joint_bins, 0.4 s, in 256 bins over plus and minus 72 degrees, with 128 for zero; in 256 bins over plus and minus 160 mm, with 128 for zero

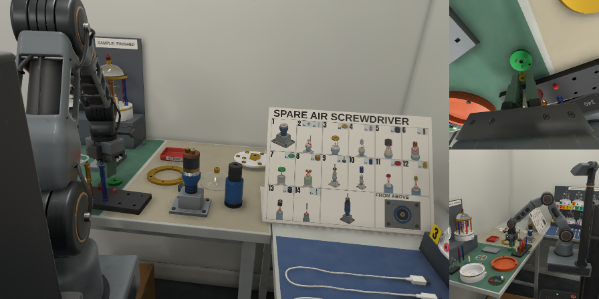R joints -7 23 110 0 47 -147, 482 50 50, 0 0 -100, -44 -90 0, 10. Torso joints 386. Base. Camera -341 -247 447, 93 -5 -36, -4 -100 5

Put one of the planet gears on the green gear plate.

128 129 128 128 127 128 0 128 128 128 128
